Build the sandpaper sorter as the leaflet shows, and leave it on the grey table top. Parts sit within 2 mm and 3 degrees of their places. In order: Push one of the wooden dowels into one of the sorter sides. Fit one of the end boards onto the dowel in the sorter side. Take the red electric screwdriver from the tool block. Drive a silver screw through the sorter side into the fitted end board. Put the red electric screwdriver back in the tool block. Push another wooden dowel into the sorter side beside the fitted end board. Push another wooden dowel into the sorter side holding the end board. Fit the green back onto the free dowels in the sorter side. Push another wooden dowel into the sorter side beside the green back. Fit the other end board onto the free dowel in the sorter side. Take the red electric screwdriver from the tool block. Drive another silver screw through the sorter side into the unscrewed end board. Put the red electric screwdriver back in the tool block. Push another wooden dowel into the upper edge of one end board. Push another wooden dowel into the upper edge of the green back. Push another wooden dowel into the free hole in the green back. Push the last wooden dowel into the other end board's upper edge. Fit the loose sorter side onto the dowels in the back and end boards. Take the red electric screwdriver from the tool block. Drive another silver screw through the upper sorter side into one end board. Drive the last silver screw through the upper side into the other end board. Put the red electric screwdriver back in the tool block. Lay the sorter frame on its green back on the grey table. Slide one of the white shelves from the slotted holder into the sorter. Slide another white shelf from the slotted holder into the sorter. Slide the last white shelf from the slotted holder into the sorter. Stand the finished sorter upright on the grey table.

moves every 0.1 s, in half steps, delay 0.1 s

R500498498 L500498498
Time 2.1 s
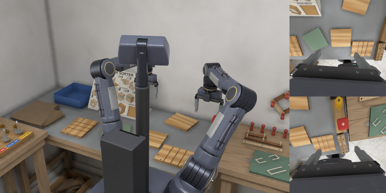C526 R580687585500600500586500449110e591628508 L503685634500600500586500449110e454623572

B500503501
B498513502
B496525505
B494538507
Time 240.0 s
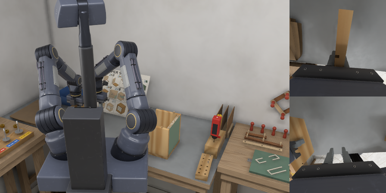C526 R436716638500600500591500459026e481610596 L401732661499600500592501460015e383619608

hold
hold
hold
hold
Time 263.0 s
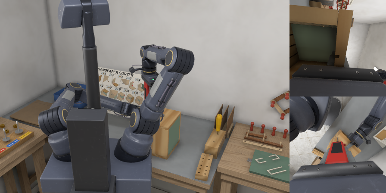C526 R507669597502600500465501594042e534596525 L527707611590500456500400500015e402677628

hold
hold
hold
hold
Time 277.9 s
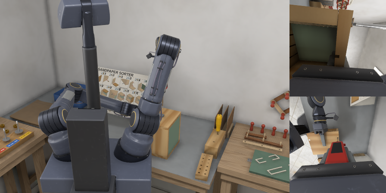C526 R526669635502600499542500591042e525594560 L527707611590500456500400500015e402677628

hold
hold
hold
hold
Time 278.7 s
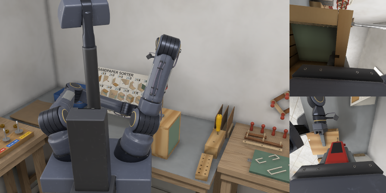C526 R526670635502600499542500591042e525593559 L527707611590500456500400500015e402677628

R500528498
R498528498
R498528498
hold
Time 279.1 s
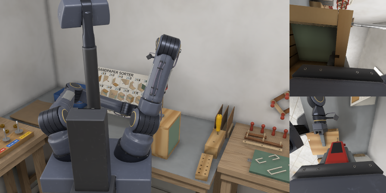C526 R526671635502600499542500591042e525594560 L527707611590500456500400500015e402677628

R500528498
R500530498
hold
hold
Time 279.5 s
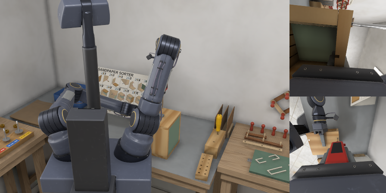C526 R527671635502600499542500591042e525594560 L527707611590500456500400500015e402677628

hold
R498528496
R498528496
R498530498
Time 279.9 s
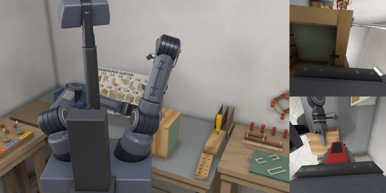C526 R526671635502600499542500591042e525594560 L527707611590500456500400500015e402677628

hold
hold
hold
R500528496
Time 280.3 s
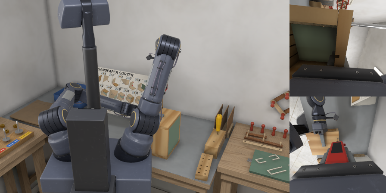C526 R526672635503600499542500591042e525594560 L527707611590500456500400500015e402677628

R500530496
hold
hold
hold
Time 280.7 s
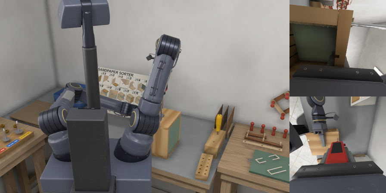C526 R526672635502600499542500591042e525594560 L527707611590500456500400500015e402677628

R500530498
hold
hold
R498530498
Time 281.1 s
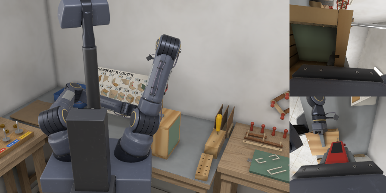C526 R527672635502600499541500591042e525594560 L527707611590500456500400500015e402677628

hold
hold
R500530496
hold
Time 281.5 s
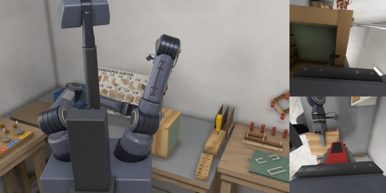C526 R526672635503600499541500591042e525594560 L526708611590500456500400500015e402677628

hold
hold
R498506496
R498482496
R499456494
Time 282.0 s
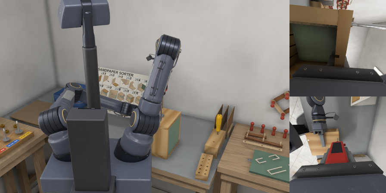C526 R527670635502600499543500590042e525594559 L526708611590500456500400500015e402677628

R507438489502506500500
R540456473502522500500
R576488453500540500500
R598516443500554502500
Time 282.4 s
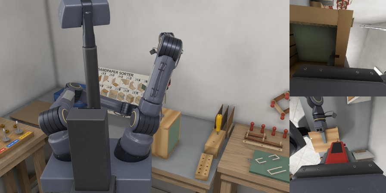C526 R535664630502600499557500582042e528593553 L526708611590500456500400500015e402677628

R596528444500560500500
R594534444500566500500
R588536448500566500500 L500494498
R584538451500566500500 L500476498498498500500
